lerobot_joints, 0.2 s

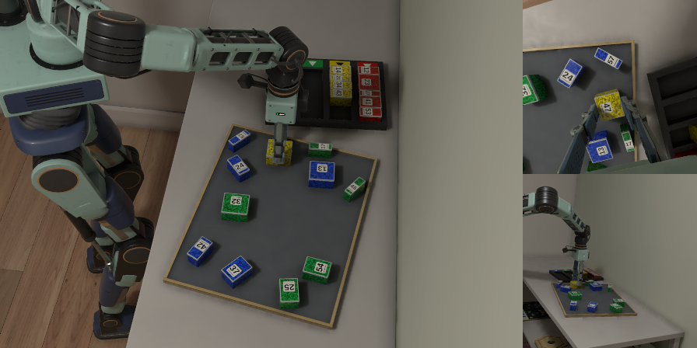R joints -101 -68 -112 107 -73 64 -140, 438 -251 49, 0 0 -100, 36 93 0, 49. Torso joints 425. Base. Camera 113 -1249 1288, 17 59 -79, 97 -25 2
{"j1.pos": -101.1, "j2.pos": -67.5, "j3.pos": -112.2, "j4.pos": 106.5, "j5.pos": -72.5, "j6.pos": 63.6, "j7.pos": -140.0, "grip.pos": 36, "t1.pos": 424.6, "forward.pos": 0.0, "left.pos": 0.0, "turn_left.pos": 0.0}

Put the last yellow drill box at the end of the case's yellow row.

{"j1.pos": -100.5, "j2.pos": -66.2, "j3.pos": -110.8, "j4.pos": 106.6, "j5.pos": -71.0, "j6.pos": 64.7, "j7.pos": -140.7, "grip.pos": 31, "t1.pos": 424.7, "forward.pos": 0.0, "left.pos": 0.1, "turn_left.pos": 0.0}
